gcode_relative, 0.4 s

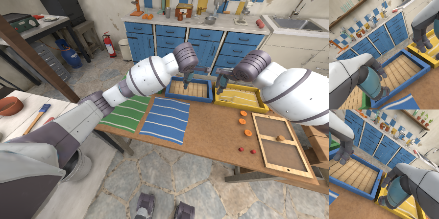R 741 -164 143, 0 0 -100, 100 0 0, 30, tips 21 33 154, 30 83 155, 5 83 154. L 737 27 140, -1 -1 -100, -100 0 1, 30, tips 21 -33 153, 30 -83 155, 6 -83 155. Base. Head 15 55. Camera 202 20 596, 56 15 -81, 26 -97 0

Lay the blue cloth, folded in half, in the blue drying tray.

T1 G91 G1 X0.0 Y0.0 Z0.0 A0.0 B0.0 C0.0 S30.3
T2 G91 G1 X0.0 Y0.0 Z0.0 A0.0 B0.0 C0.0 S30.3
M100 (base) 3.3 60.2 0.0
